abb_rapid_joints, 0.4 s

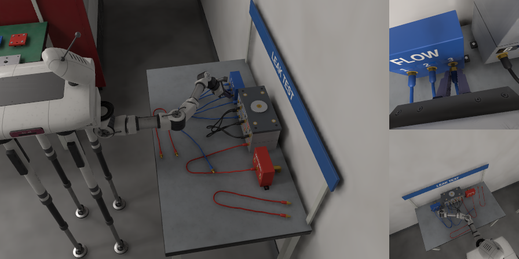R joints 7 87 -90 70 -134 71 70, 953 289 60, 69 -1 -72, -1 -100 1, 16. Torso joints 634. Base. Camera 513 -1250 1621, 9 64 -76, 99 -16 -2
MoveAbsJ [7.4,86.5,-90.2,69.6,-133.9,70.8,70.4], vmax, fine, tool0;
g_MoveTo 15.6;
Set_torso [634.2];
Set_base [0.0,0.0,0.0];

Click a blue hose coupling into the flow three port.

MoveAbsJ [4.9,86.3,-89.9,62.8,-133.3,67.6,67.1], vmax, fine, tool0;
g_MoveTo 0.0;
Set_base [-0.2,0.0,0.0];
